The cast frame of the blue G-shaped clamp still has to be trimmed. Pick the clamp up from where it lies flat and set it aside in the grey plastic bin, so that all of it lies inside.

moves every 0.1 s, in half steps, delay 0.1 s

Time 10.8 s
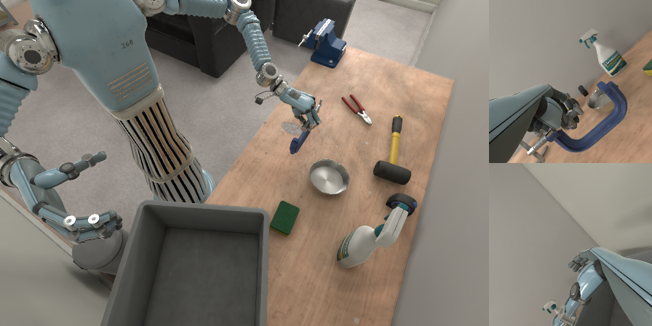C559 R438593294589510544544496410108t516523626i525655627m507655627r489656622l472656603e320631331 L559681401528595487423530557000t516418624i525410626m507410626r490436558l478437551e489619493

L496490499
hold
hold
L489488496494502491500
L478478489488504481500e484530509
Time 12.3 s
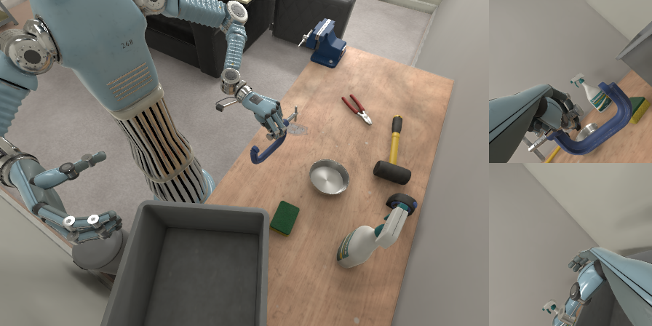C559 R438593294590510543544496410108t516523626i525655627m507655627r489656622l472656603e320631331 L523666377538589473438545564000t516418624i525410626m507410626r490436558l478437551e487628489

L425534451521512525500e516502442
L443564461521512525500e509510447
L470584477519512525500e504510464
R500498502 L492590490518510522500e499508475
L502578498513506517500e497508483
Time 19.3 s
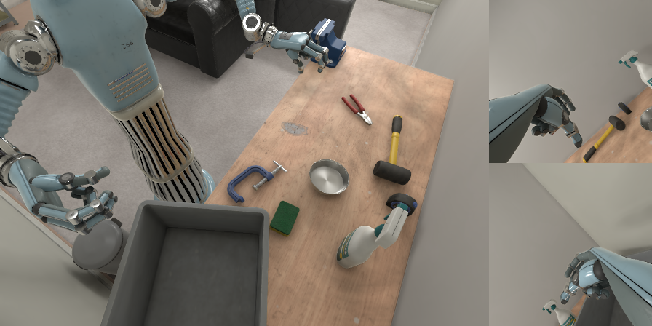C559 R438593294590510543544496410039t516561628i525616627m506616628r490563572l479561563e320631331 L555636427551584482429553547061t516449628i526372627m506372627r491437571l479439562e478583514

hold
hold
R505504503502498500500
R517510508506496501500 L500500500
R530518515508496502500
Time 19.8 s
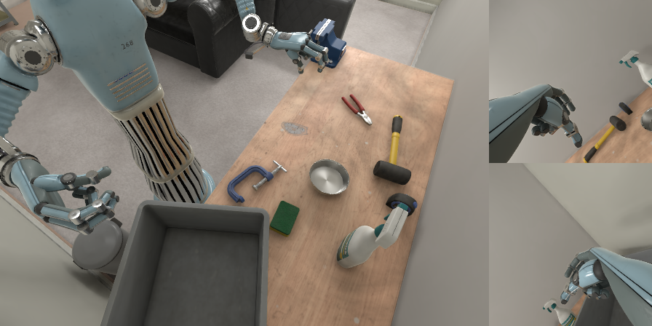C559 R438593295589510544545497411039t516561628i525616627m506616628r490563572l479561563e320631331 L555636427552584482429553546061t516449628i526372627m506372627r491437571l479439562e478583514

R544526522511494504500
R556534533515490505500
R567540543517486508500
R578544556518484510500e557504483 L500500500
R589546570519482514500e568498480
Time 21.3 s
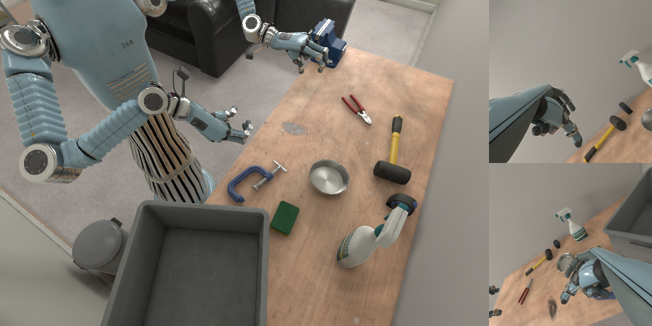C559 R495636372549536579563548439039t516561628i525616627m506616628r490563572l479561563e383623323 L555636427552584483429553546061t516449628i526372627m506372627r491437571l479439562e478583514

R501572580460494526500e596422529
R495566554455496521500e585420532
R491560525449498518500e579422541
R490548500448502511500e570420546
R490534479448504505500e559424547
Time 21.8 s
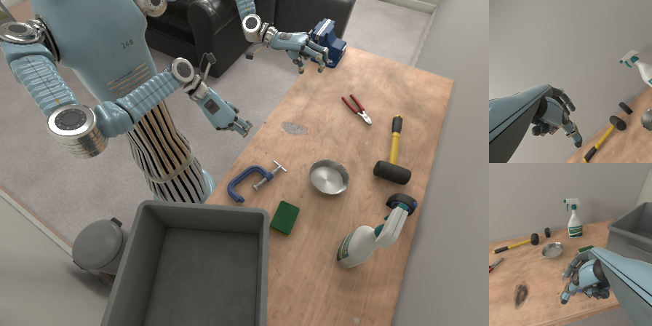C559 R495656387536574557556531424039t516561628i525616627m506616628r490563572l479561563e408603332 L555636427552584482429553546061t516449628i526372627m506372627r491437571l479439562e478583514

R493518464447504501500e552424552
R498502453447504497500e544428552
R501488447453504492500e536440551
R503478446457504491500e528444549
R507472448459504489500e523454544
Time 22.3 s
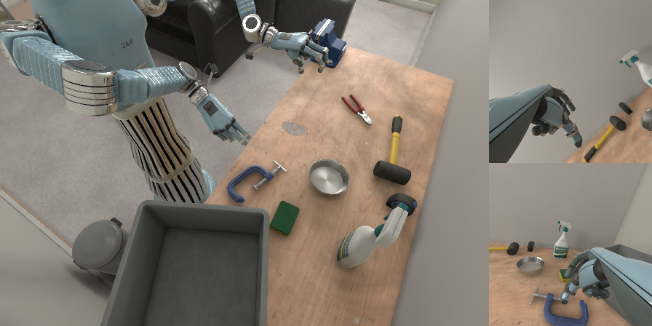C559 R494658374541590515553490416039t516561628i525616627m506616628r490563572l479561563e421584345 L555636427552584482429553546061t516449628i526372627m506372627r491437571l479439562e478583514

R505470456466504489500e518464539
R506466464471502490500e513466534
R504474472477500493500e509478524
R502480480485500495500e506486518
R501488488493500496500e504490511
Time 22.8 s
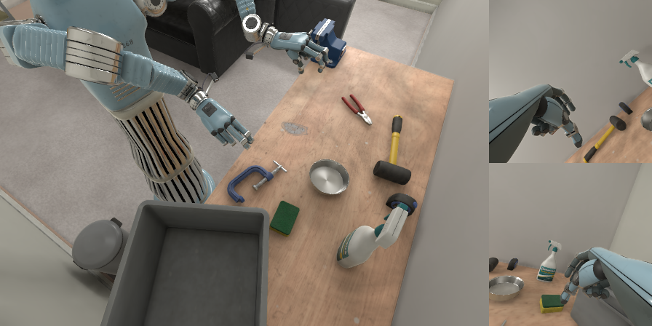C559 R497651362549587490550462422039t516561628i525616627m506616628r490563572l479561563e425574354 L555636427552584482429553546061t516449628i526372627m506372627r491437571l479439562e478583514

hold
hold
hold
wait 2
R498506500e500508500 L498506500e500506500
R498518500e500522500 L498518500e498522502
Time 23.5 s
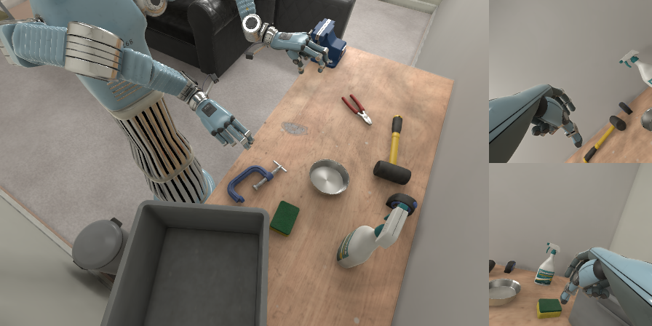C559 R497650361550586488549460423039t516561628i525616627m506616628r490563572l479561563e425572356 L555636427552584482429553546061t516449628i526372627m506372627r491437571l479439562e478583514

R500532500e500536498 L500532500e497540503
R500542500e502546498 L500544500e499552506
R500546500e504548499 L500546500e499556506
R498540500e502540500 L498540500e499548504
R498536500e500538500 L498536500e497544503
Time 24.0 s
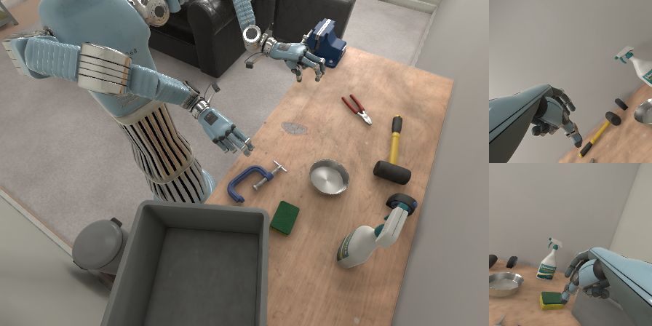C559 R497660361550586488549460423039t516561628i525616627m506616628r490563572l479561563e426582355 L555647427552584482429553546061t516449628i526372627m506372627r491437571l479439562e478594515

R498540500e500542498 L498540498e497550503
R498540500e500544498 L498542498e497552503
R500542498e500544498 L500542500e497552505
R500544500e502546498 L498544500e497556505
R498542500e502542498 L498540500e497554505
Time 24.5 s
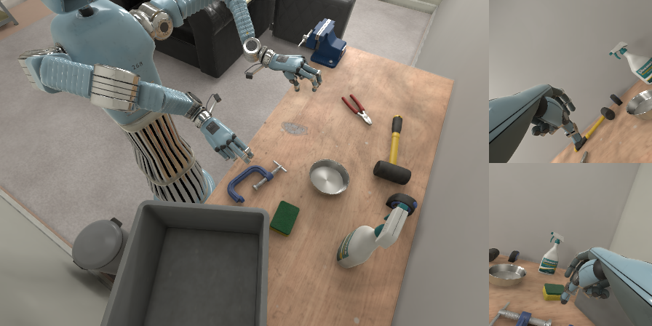C559 R497672361550586488549460423039t516561628i525616627m506616628r490563572l479561563e426593355 L555659427552584482429553546061t516449628i526372627m506372627r491437571l479439562e478608516

R498536500e502538498 L498536500e495550505
R498534500e500536498 L500534500e494552507
R498536500e500540498 L500538500e492566510
R500536500e500540498 L498536500e489572512
R500524500e500530498 L498524500e487570514
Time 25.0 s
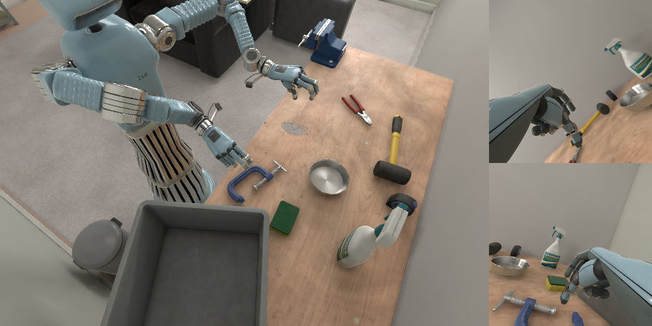C559 R497682361550586488549460423039t516561628i525616627m506616628r490563572l479561563e426604354 L555669427551584482429553546061t516449628i526372627m506372627r491437571l479439562e476624518

R498510500e500514498 Le487564514
Re500504500
R498500500 Le495518505
hold
L500502500
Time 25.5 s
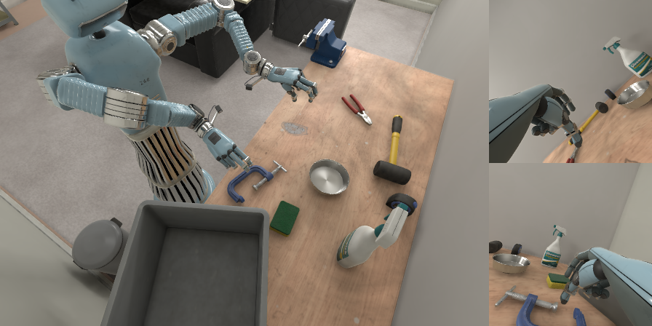C559 R497684361550586488549460423039t516561628i525616627m506616628r490563572l479561563e426608354 L555671427552584482429553546061t516449628i526372627m506372627r491437571l479439562e474636520

R500502500t500502499i500498500m500498499
R511512494501500506500t500501500l501500500
R525524487503500515500t500501500
R532532482506500522500t500503500i500498500m500498500r500500499l501500499
R537534481506498528500t500501499i500499500m500500501r500501500l501500500
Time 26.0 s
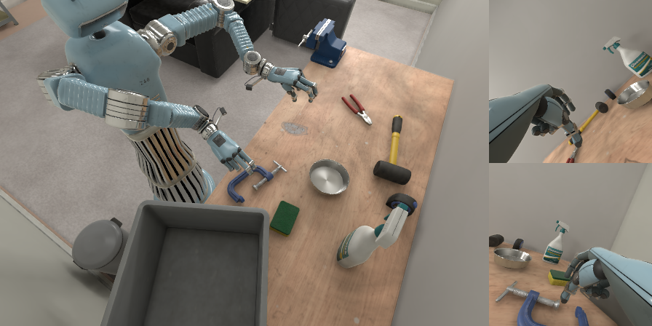C559 R500688359543589489552465422036t516562627i525615627m506615627r490563572l479561563e426609354 L555671427552584482429553546061t516449628i526372627m506372627r491437571l479439562e474637520

R539532482508498530500t500502500i500498500m500498500r500500499l501500500
R537532481507498532500t500500499i500501500m501500500r500501500
R537534481507498532500i500501500
R536538483507498532500i500501500m500501500
R532544486508498528500t500499500
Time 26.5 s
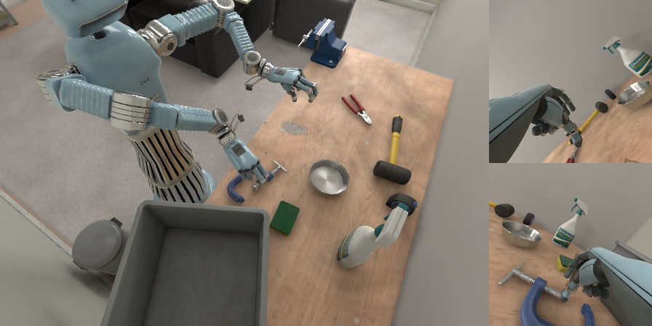C559 R509698354515599496560488421032t517565627i525614627m507614627r491563572l479561562e427612355 L555671427552584482429553546061t516449628i526372627m506372627r491437571l479439562e474637520

R525548489507498524500
R514546493503498515500
R505538497
R500528498
R500522500
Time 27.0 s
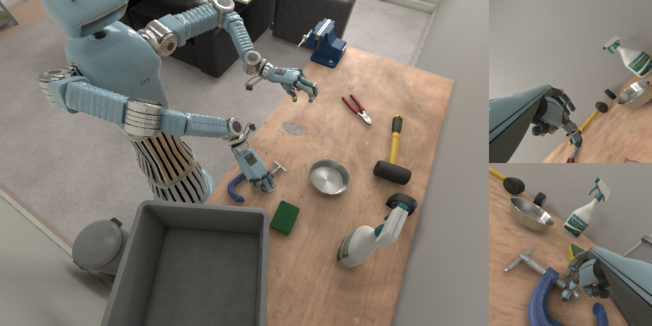C559 R514710353500600500562500422033t517565627i525614627m507614627r491563572l479561562e431622358 L555671427552584482429553546061t516449628i526372627m506372627r491437571l479439562e474637520

R500514500
hold
hold
R498504500t499505501i500495500m500495500
Rt499505502
Rt500504500m500495500
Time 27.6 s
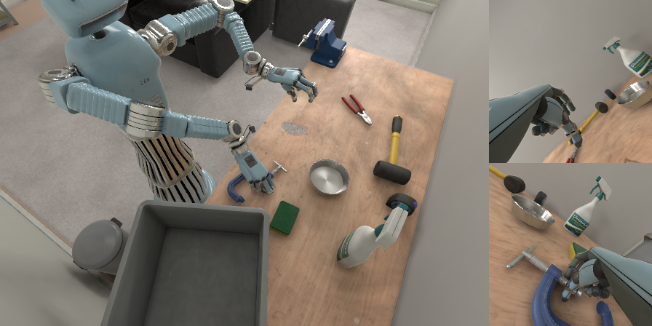C559 R514712352501600499562499422031t516566627i525613627m507613627r491563572l479561562e431624359 L555671427552584482429553546061t516449628i526372627m506372627r491437571l479439562e474637520

Rt501506498i500495500m500495500
R498508498i500495500m500495500
Rm500495500
Rt500500502i500496501m500495500
Rt500497501i500496500m500495500
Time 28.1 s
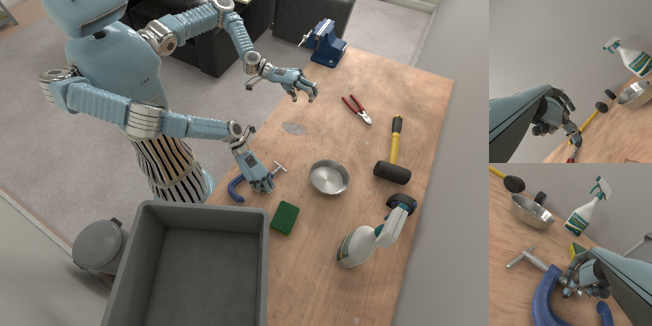C559 R514712352501600500562499422017t516572626i526606627m507605627r491563572l479561562e431624359 L555671427552584482429553546061t516449628i526372627m506372627r491437571l479439562e474637520

Ri500495501m500495500
Ri500495500m500501500
Ri500495500m500501500
Ri500495500
Rt500504500i500499499m500498499
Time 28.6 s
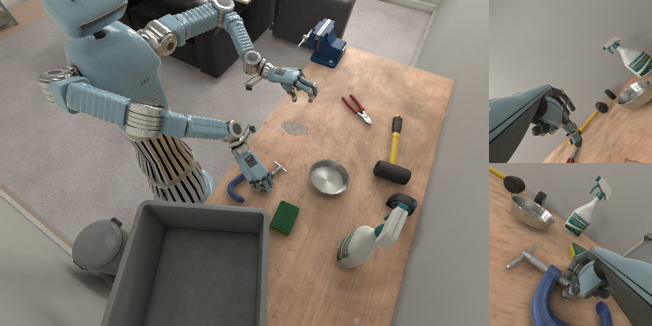C559 R514712352500600500562500422014t516570627i526599627m507602627r491563572l479561562e431624359 L555671427552584482429553546061t516449628i526372627m506372627r491437571l479439562e474637520

Rt501513496i499496498m500495498r500500497l501500498
Rt501518493i498493497m500491497r500499496l501500496
R496500501t501517493i498492498m499492498
R493488505i498491498m499491498r500500496l501500497
R490468510r500500496l501500497
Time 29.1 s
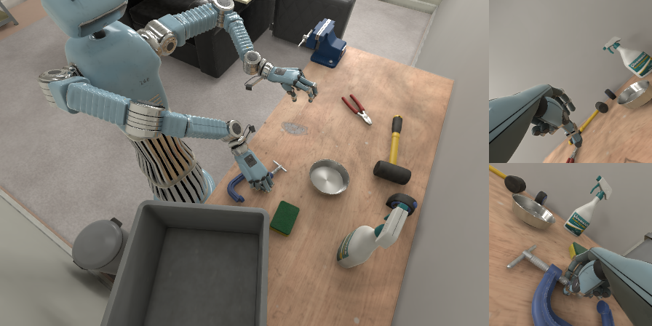C559 R513712353500600500562500422006t516576625i525598626m507599626r491562568l480561559e431624359 L555671427552584482429553546061t516449628i526372627m506372627r491437571l479439562e474637520

R486448517t502514495l500500497
R479430520497500495500r499500496l500500497
R476418517494500489500
R476414509492500482500t502513496i499493498r499500496l500500497
R478418499489500475500t501509497i499494498l500501497
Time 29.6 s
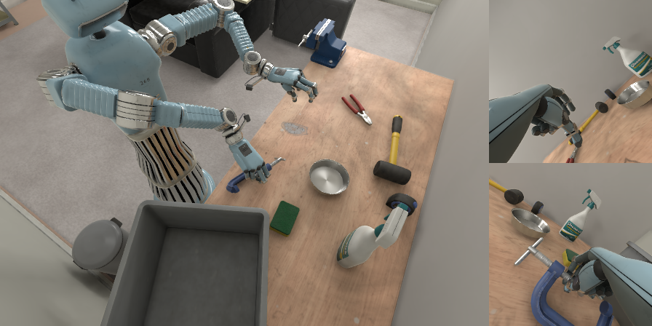C559 R509698357505600497562495422000t517583624i525594626m506594626r491562563l479562555e429611357 L555671427552584482429553546061t516449628i526372627m506372627r491437571l479439562e474637520

R479426491487500473500i499494498m500497499r500501497l500501497
R482438488487502473500t501508496m500496498
R486450489491502476500r500502498
R490462492492500482500
R493476494494500489500t500490503i501501501m501502502r499501502l501499502
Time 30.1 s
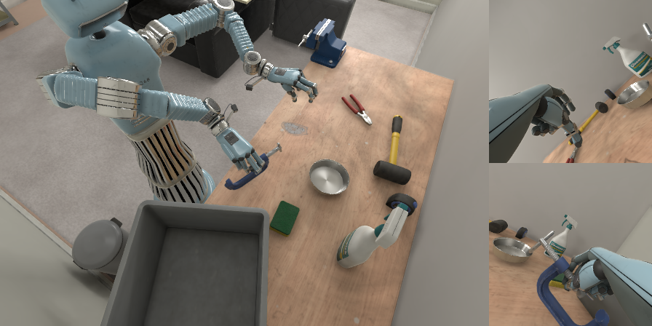C559 R506681355529595487558472423000t516585624i525593626m506593625r491563559l478563551e424600355 L555671427552584482429553546061t516449628i526372627m506372627r491437571l479439562e474637520

R497490497497500495500i500499500m500500501r500500512l502498511
Rt500498501i499496499m500497499r500500508l502499507
Rt501509496i498493497m499492496r500501501l501500501
Rt501512495i498495498r500500496
R494476499497502497500t501510493i499495498r500500496l501500497
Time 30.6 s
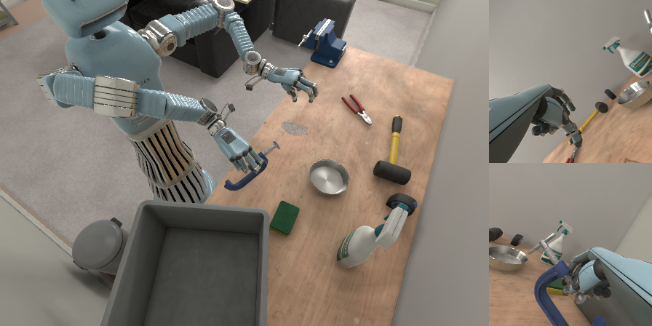C559 R505678354533593485556467424000t516577626i525591626m507592627r491563566l479561558e424600354 L555671427552584482429553546061t516449628i526372627m506372627r491437571l479439562e474637520

R493446496489506494500i499494498m500493497r499500496l501500497
R493414496485508493500t501507495l501500497
R491398494483510492500t501508497i499495499r499500496l500500497
R490388490484510490500i499495499m499494498r500501497l500501497
R488388487485510493500t501509497m499494498
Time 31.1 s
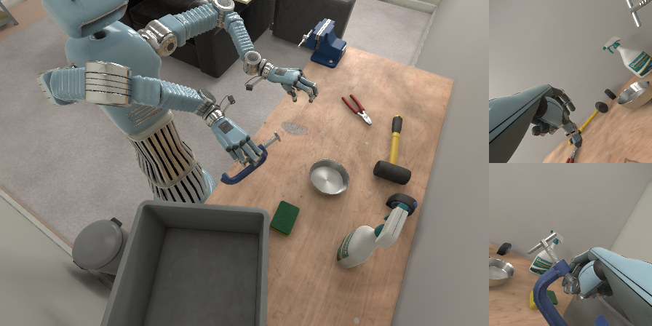C559 R504662352537589474550457425000t516579624i525589625m507590626r490563560l479561553e421591357 L555671427552584482429553546061t516449628i526372627m506372627r491437571l479439562e474637520

R486390481489512496500t502510496i498494499m499493497r500502498
R482392472494512499500t502511496m499492497
R475400456496512501500
R468410438496512501500
R461428424498512502500e444464476
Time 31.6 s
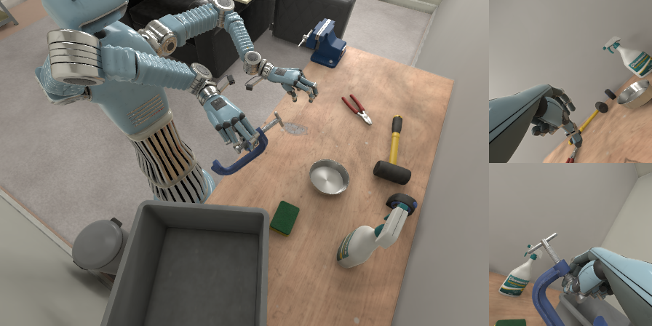C559 R500633344537585462541449424000t516579625i524588626m508589627r491565557l478562551e411576358 L555671427552584482429553546061t516449628i526372627m506372627r491437571l479439562e474637520

R455448415500512500500e443472469
R450466408500510500500e445484460
R449480403500510498500e445494453
R448492399504510499500e443502451
R450498399510508502500e441506453
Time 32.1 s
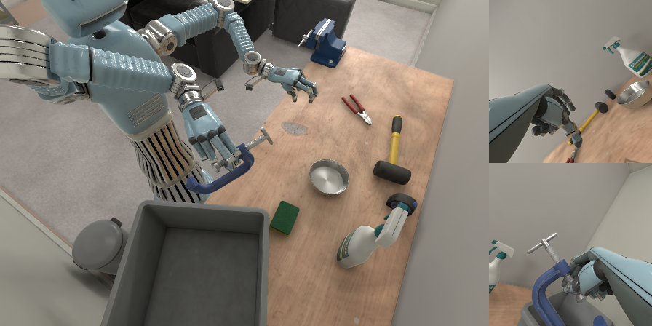C559 R488621320532585458533448421000t516579625i524588626m508589627r491565557l478562551e396570348 L555671427552584482429553546061t516449628i526372627m506372627r491437571l479439562e474637520

R450500399515508505500e438506456
R448500399519508508500e439510460
R448498397522508511500e444512466
R450500397526508514500e455514472
R453514402530508515500e469518475
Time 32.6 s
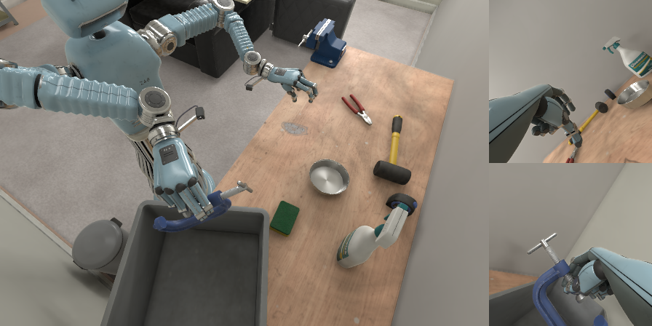C559 R475623292524592470529463412000t516579625i524588626m508589627r491565557l478562551e379573336 L555671427552584482429553546061t516449628i526372627m506372627r491437571l479439562e474637520

R454534408529508516500
R461558424529508516500
R470580447529508516500
R482596472529506518500
R491604494527504516500
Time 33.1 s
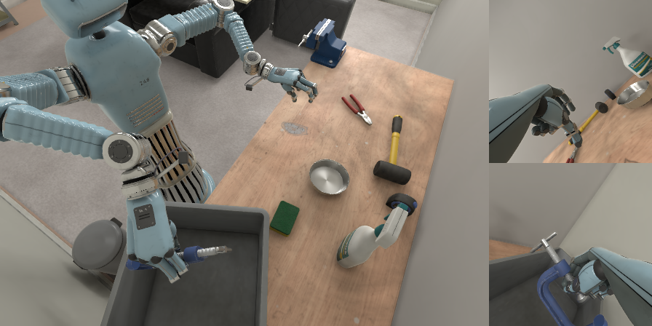C559 R463636271508600496525495403000t516580625i524588626m508589627r491565557l478562551e376581329 L555671427552584482429553546061t516449628i526372627m506372627r491437571l479439562e474637520

R496608507524502513500
R497608512520502510500
R497606512519500508500e527542487
R496606511519500506500
R496596511516500503500
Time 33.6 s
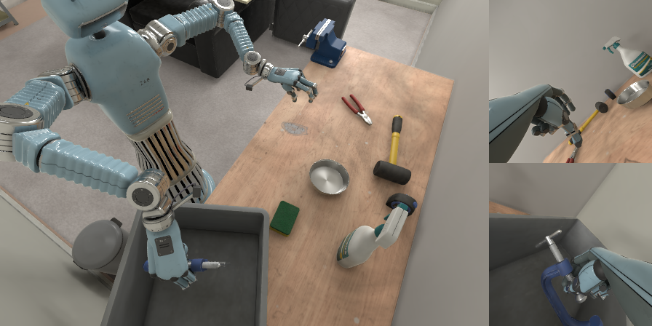C559 R461667272495598519523519405000t516580625i524588626m508589627r491565557l478562551e384594324 L555671427552584482429553546061t516449628i526372627m506372627r491437571l479439562e474637520

R496582509512500503500
R498560508506500501500
R499544506
R500534500500500500500
R499530494
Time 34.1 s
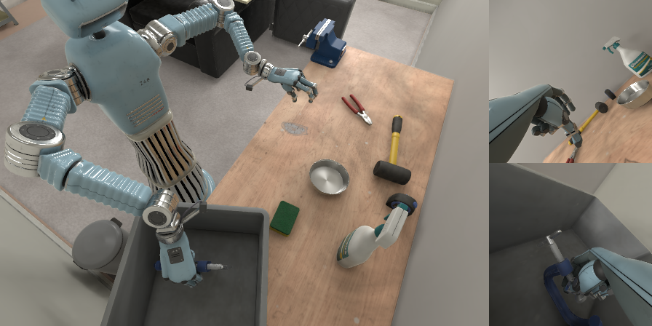C559 R460688275493596528522529407000t516580625i524588626m508589627r491565557l478562551e388604321 L555671427552584482429553546061t516449628i526372627m506372627r491437571l479439562e474637520

R501526484
R503524476m498494497
R503522474
R503522476
R504528482
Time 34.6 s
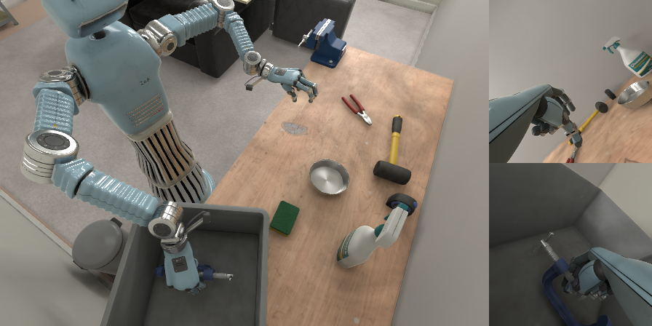C559 R461696270493596528522529407000t516581624i525589627m507588626r491565557l478562551e391611321 L555671427552584482429553546061t516449628i526372627m506372627r491437571l479439562e474637520

R503538488i499496497m499496497
R502540492
R502534492i498494497m499494497
R501532494i498493498
R501532494m499494498
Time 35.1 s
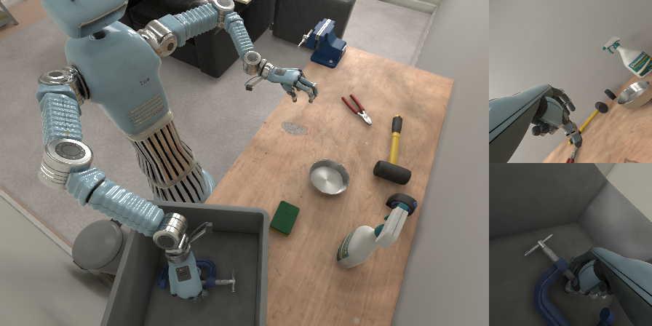C559 R462705266493596528522529407000t516581624i525589626m507588626r490565558l478562551e395620321 L555671427552584482429553546061t516449628i526372627m506372627r491437571l479439562e474637520

R501520496
Rt501506497i498495498m499496498r499501498l500501498
Rt500502498i499498499m499499499r500501497l500501497
Rt500497500i500501500m499501500r500501497l500501497
Rt500495501i501502501m500503501l499500498
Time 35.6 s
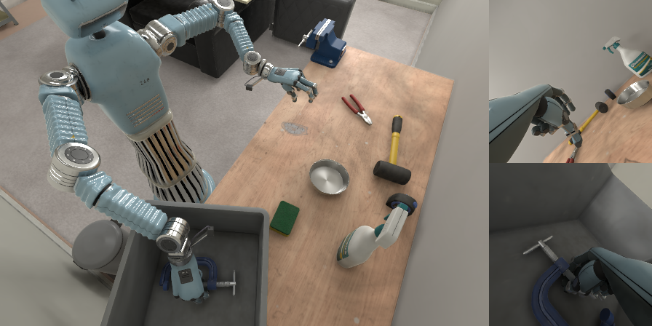C559 R462710265493596528522529407000t516580624i525589626m506588626r490565556l478563550e396624321 L555671427552584482429553546061t516449628i526372627m506372627r491437571l479439562e474637520

R500496500t500491503i502509503m501510503r500500501l500500501
R500490500t499475505i504526504m502527505r500499505l501498506
R500488500t500467504i501540500m501541503r501496511l502498512
R498490500t500466500i500535500m500541499r501498511l501498508
R498496500t500479498i499529498m499531497
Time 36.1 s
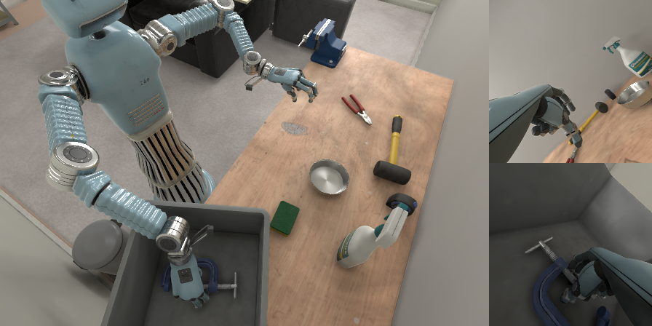C559 R463708266493596528522529407042t516556629i528613631m508615631r491563561l478561555e396623321 L555671427552584482429553546061t516449628i526372627m506372627r491437571l479439562e474637520

R498502498t500492499i498527495m499522496r500500504l500500502
R498502498t501499498i496522493m499515495r499500503l501500502
R496502499i496515494m499510496r499500503
R496500501t500499498m500504498l501500502
R498496502t500499499i501493503m501500500r499501502l501500502
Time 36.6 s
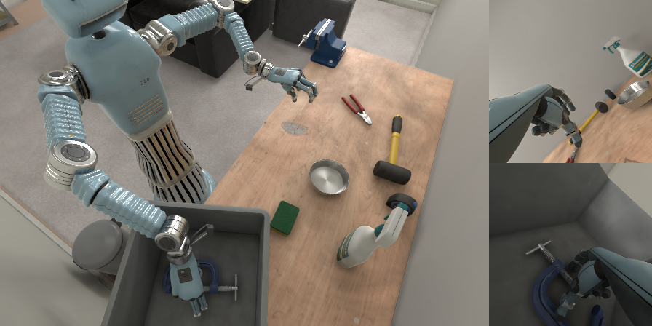C559 R463707265493596528522528407101t516535628i524655624m506651625r491562570l479561560e395622321 L555671427552584482429553546061t516449628i526372627m506372627r491437571l479439562e474637520

Rt500500498i502489504m501495502
Ri502490504m500492503l501500501
Rt500499500m500493502
Ri501498501
R498498500
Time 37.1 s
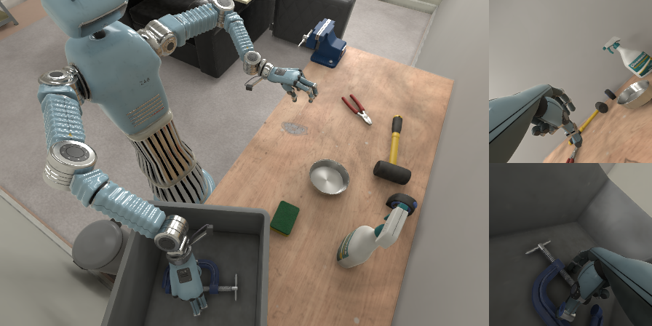C559 R463706265493596528522529407093t516536627i525645627m507645627r490563572l479561563e395621321 L555671427552584482429553546061t516449628i526372627m506372627r491437571l479439562e474637520

R498482500t500502499i500499500
R500458500
R500430502t500500499
R500410502t500499499e487444503
R498398500498500500500e485440505
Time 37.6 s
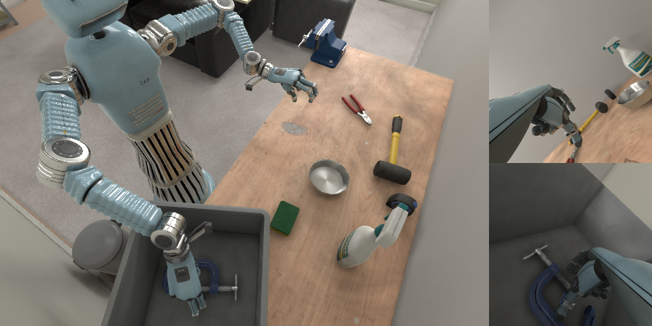C559 R463698265493596528522529407092t516535627i526643628m507644627r490563572l479561563e393616321 L555671427552584482429553546061t516449628i526372627m506372627r491437571l479439562e474637520

R498392502497498497500e480436506
R500390502489498496500e472436508
R497392503483498494500e465438509
R496392507475496491500e457434511
R494396511472494488500e454432515
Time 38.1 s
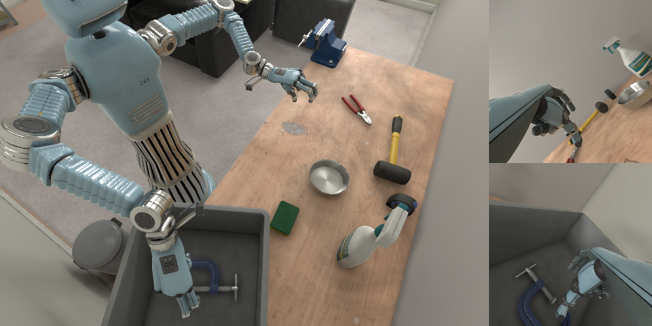C559 R463669265496598520524520405093t516534627i526643628m507644627r490563572l479561563e387599323 L555671427552584482429553546061t516449628i526372627m506372627r491437571l479439562e474637520

R488404516468494487500
R483416521466494489500
R478428528468494489500
R474438533468494489500
R472448537468494489500
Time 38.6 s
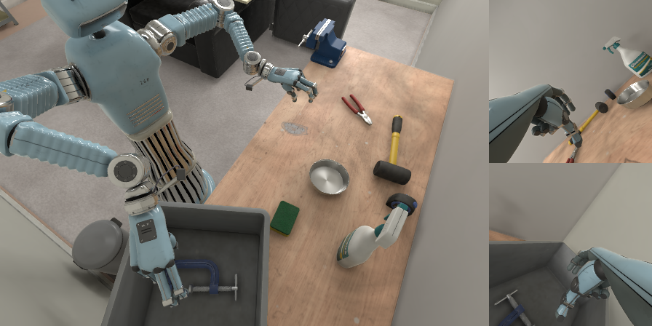C559 R460644269508599489530487405093t516534627i526643628m507644627r490563572l479561563e372583327 L555671427552584482429553546061t516449628i526372627m506372627r491437571l479439562e474637520

R472456537469494491500e451496498
R475466531473496492500e459508491
R479478522479496493500
R489490514488498497500
R495498505
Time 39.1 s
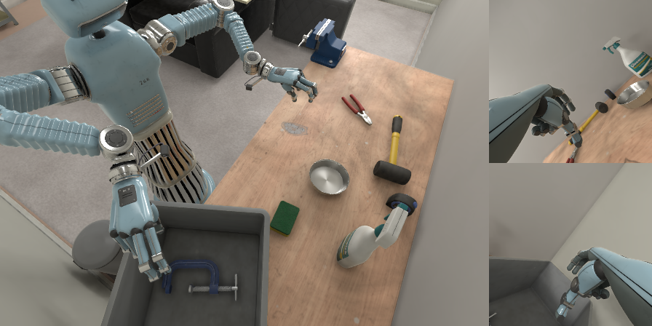C559 R453632277518591463532459415093t516534627i526643628m507644627r490563572l479561563e360581326 L555671427552584482429553546061t516449628i526372627m506372627r491437571l479439562e474637520

hold
hold
hold
hold
R500500500
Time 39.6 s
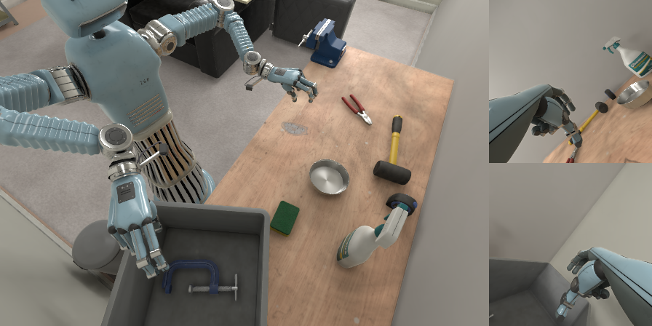C559 R453632277518591462532458415093t516534627i526643628m507644627r490563572l479561563e360581326 L555671427552584482429553546061t516449628i526372627m506372627r491437571l479439562e474637520

hold
hold
hold
hold
hold
